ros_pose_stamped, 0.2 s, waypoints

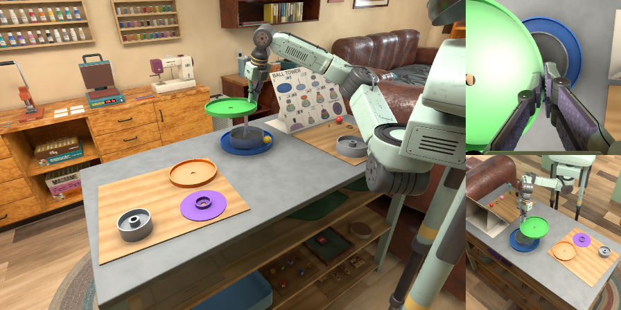R 787 -198 210, 27 -6 -96, -35 -93 -4, 3. Base. Camera 203 660 521, 56 -68 -48, -79 -61 -6
pose: {position: {x: 0.7871, y: -0.1978, z: 0.2098}, orientation: {x: 0.973, y: -0.181, z: 0.141, w: 0.004}}
gripper: {position: 0.0027}
base: {forward: 0.0000, left: 0.0000, turn_left: 0.000}

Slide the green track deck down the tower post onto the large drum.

pose: {position: {x: 0.7711, y: -0.2462, z: 0.2127}, orientation: {x: 0.967, y: -0.213, z: 0.141, w: 0.006}}
gripper: {position: 0.0000}
base: {forward: -0.0001, left: 0.0001, turn_left: 0.000}
